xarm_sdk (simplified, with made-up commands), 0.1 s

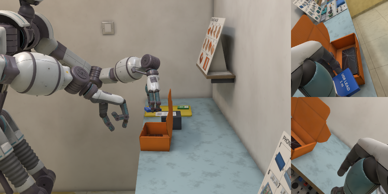R 527 -364 954, 17 1 -99, 97 16 17, 16, tips 22 33 153, 23 84 155, 9 54 93. L 689 74 900, -1 0 -100, -19 98 0, 54, tips 21 -19 153, 30 -94 154, 6 -93 154. Base. Camera 604 -1655 1388, 3 97 -24, 100 -4 -3
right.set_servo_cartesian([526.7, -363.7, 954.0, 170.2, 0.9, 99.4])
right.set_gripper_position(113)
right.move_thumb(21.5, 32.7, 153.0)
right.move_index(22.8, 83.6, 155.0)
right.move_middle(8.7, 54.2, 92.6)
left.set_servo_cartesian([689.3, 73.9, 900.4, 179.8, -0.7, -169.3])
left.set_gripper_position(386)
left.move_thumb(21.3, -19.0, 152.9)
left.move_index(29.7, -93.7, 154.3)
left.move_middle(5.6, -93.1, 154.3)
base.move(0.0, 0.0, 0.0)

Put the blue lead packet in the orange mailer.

right.set_servo_cartesian([526.8, -363.9, 953.9, 170.1, 0.8, 99.4])
right.move_thumb(21.4, 32.5, 153.0)
right.move_index(22.7, 83.8, 155.0)
right.move_middle(8.7, 54.2, 92.7)
left.set_servo_cartesian([682.7, 20.5, 898.4, 180.2, -0.3, -164.8])
left.set_gripper_position(282)
left.move_thumb(21.4, -25.2, 152.3)
left.move_index(29.7, -90.9, 153.8)
left.move_middle(5.7, -90.8, 153.6)
base.move(0.0, -0.1, 0.0)
